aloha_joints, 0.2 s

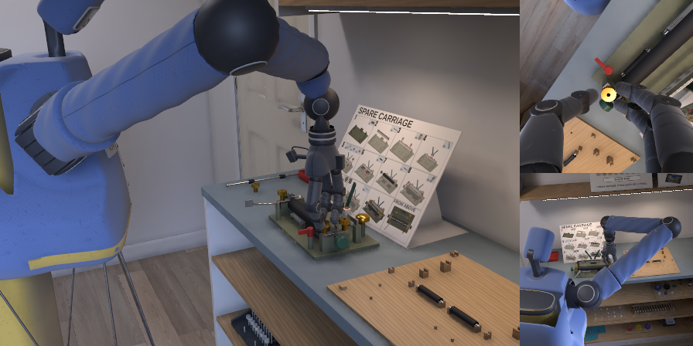R joints 125 47 -120 124 -75 17 112, 633 -267 98, 1 0 -100, 63 78 0, 24, tips 0 -24 177, 15 23 178, -15 23 178. Torso joints 587. Base. Camera 323 -1454 597, 13 94 -30, 99 -15 -5
[2.184, 0.826, -2.090, 2.163, -1.307, 0.296, 1.952, 0.16, 0.000, -0.024, 0.177, 0.015, 0.023, 0.178, -0.015, 0.023, 0.178, 0.587, 0.000, 0.000, 0.000]

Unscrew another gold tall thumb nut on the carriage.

[2.169, 0.827, -2.072, 2.162, -1.319, 0.293, 2.381, 0.14, 0.000, -0.021, 0.177, 0.015, 0.021, 0.178, -0.015, 0.020, 0.178, 0.587, 0.000, 0.000, 0.000]
